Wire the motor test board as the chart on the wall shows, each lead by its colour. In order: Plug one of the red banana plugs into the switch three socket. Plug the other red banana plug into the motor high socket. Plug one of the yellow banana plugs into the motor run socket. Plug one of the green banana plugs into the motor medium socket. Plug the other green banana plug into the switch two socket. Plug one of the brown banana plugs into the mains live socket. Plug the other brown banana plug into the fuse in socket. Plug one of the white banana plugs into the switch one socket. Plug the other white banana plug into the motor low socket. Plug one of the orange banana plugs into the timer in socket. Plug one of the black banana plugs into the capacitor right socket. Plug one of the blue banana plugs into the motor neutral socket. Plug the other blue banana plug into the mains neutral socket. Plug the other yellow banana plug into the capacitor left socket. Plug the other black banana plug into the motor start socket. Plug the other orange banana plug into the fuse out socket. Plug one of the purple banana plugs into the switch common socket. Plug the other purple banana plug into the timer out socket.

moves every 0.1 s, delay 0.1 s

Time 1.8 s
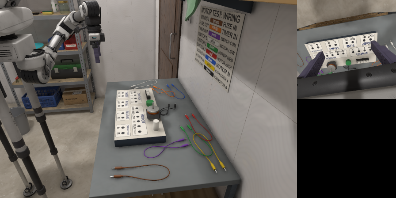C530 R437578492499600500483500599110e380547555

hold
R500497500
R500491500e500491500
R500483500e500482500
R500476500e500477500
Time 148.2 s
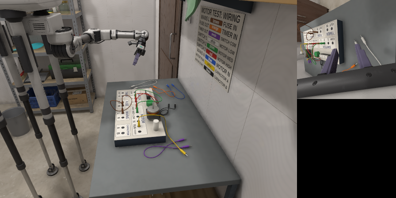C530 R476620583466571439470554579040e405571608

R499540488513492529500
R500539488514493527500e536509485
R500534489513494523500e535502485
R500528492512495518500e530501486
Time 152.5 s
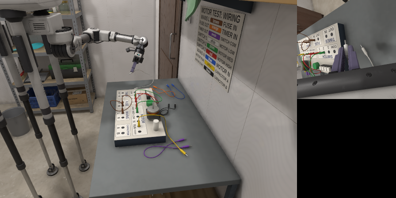C530 R471625566466576445490555583010e404570609

R504482473494516470500e478504503
R505488469495517471500
R506493466497517470500
R506496464499517470500e488519500
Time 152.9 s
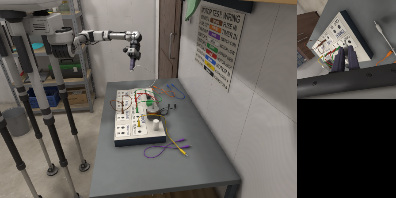C530 R473618554487582444536557574010e394573610

R506499463501517470500e491519499
R507501463502518471500e494519499
R507505463504517471500e496520498
R507508464505516473500e500520497
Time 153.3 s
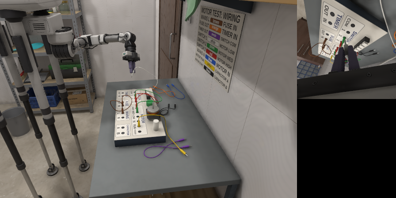C530 R476618538510583445574531560010e391581610

R506514467505513478500e502519497
R506521471504510483500e505518496
R504529478503506489500e503518496
R502533485502503495500e503518496
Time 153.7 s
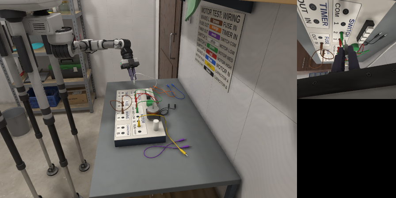C530 R478625525525581447589502546010e392589609

R501530491500501498500e501514496
R501523495e500511497
R500515498e500508497
R500508499
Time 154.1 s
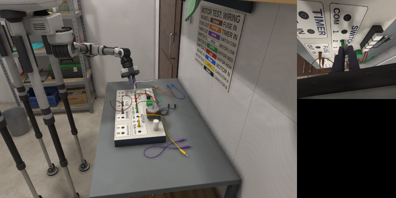C530 R479637521527580447589499545010e392595607

R500503500
hold
hold
hold
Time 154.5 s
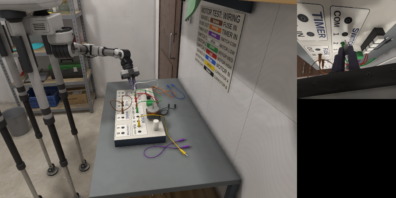C530 R479638521527581447589500545010e392597607

R500502503
R500504505
R500506504
R500506503
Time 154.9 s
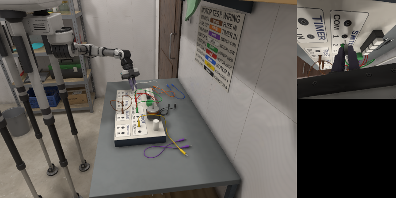C530 R479639522527581447589500545010e391597607

R500507502500500499500
R500506501
R500505500
R500505500
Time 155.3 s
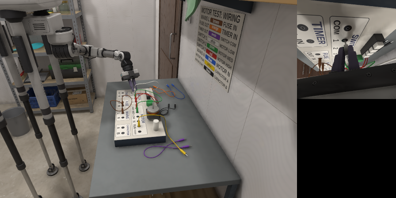C530 R479641522528580447589499545010e390599606

hold
hold
R501502500
hold
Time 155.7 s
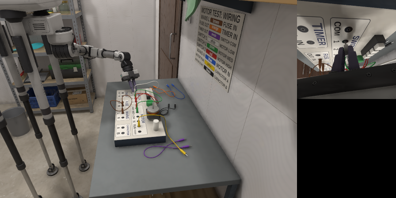C530 R479642522528580447589499545010e389599606

R500503500
R500507500
R501511500
R501513500
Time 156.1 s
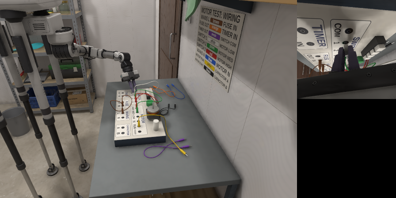C530 R479643522528580447589499545010e389600606

R501515500
R501513500
hold
hold
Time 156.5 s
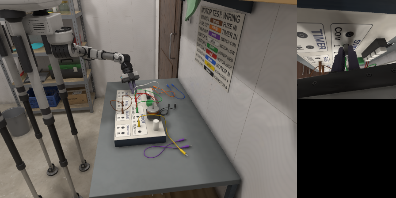C530 R479645522529579446589498545010e388601606

R501506500
R501503500
R501501500
R501499500
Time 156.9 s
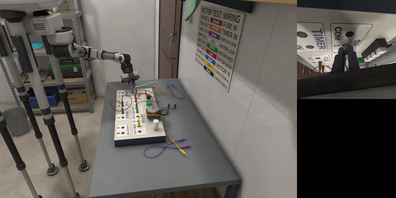C530 R479645522528580446589499545010e388601606

hold
hold
R500499501500500500510
hold
hold
